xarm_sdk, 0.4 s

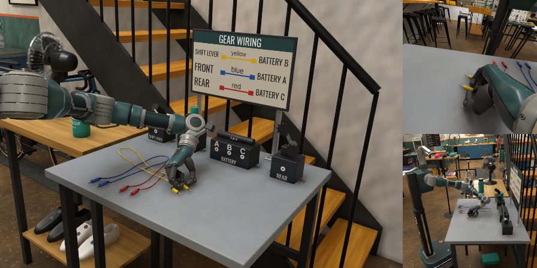R 238 -556 3, -44 -24 -86, -60 79 9, 6, tips 17 32 107, 18 62 107, 6 43 74, -10 40 66, -22 39 60. Base. Camera -782 -510 545, 94 -8 -33, -7 -100 4
arm.set_servo_cartesian([238.3, -556.0, 2.6, 174.1, -29.8, -139.8])
arm.set_gripper_position(51)
arm.move_thumb(17.4, 32.0, 106.5)
arm.move_index(18.0, 62.4, 107.4)
arm.move_middle(6.1, 43.2, 74.3)
arm.move_ring(-10.1, 40.2, 66.2)
arm.move_little(-21.7, 39.2, 59.5)
base.move(0.0, 0.0, 0.0)

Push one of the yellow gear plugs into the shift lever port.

arm.set_servo_cartesian([237.9, -555.8, -2.6, 174.1, -29.7, -139.8])
arm.set_gripper_position(50)
arm.move_index(17.9, 62.6, 107.5)
arm.move_middle(6.0, 43.2, 74.6)
arm.move_ring(-10.2, 41.0, 66.1)
arm.move_little(-21.4, 39.3, 59.5)
base.move(-0.1, 0.1, 0.0)
